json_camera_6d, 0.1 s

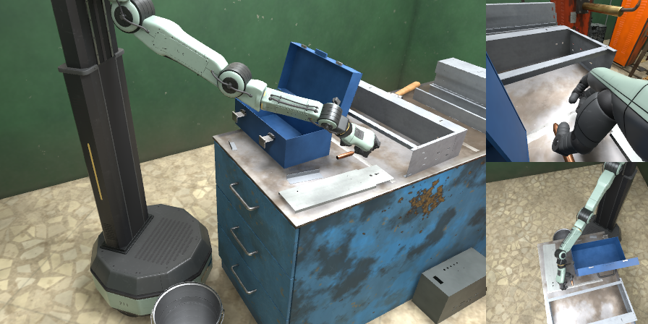R 434 -54 1527, 10 40 91, 96 19 -19, 27, tips 22 24 129, 22 89 130, 8 53 90, -13 48 80. Camera 1642, 0 -83 -55
{"arm": {"position": [0.434, -0.054, 1.527], "rotation": [0.252, -0.897, 0.363, 0.962, 0.193, -0.193], "gripper": 0.027, "thumb": [0.022, 0.024, 0.129], "index": [0.022, 0.089, 0.130], "middle": [0.008, 0.053, 0.090], "ring": [-0.013, 0.048, 0.080]}}

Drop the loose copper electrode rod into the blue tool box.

{"arm": {"position": [0.432, -0.050, 1.535], "rotation": [0.252, -0.897, 0.363, 0.962, 0.192, -0.193], "gripper": 0.027, "thumb": [0.022, 0.024, 0.129], "index": [0.022, 0.089, 0.131], "middle": [0.008, 0.053, 0.090], "ring": [-0.013, 0.048, 0.080]}}
